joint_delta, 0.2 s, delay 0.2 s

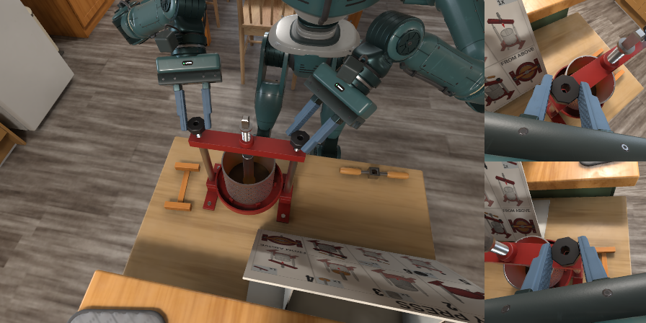R joints 51 54 -34 126 -127 85 38, 504 -225 1060, 71 17 -68, 25 -97 1, 34. L joints 68 23 -56 110 -125 78 28, 507 -26 1059, 51 -53 -68, -72 -70 1, 34. Torso joints 384. Base. Camera 806 -60 1472, -49 -13 -86, -19 98 -4

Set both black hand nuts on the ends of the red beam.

R482503496501485483502466 L486503493501487487499466 B500500500
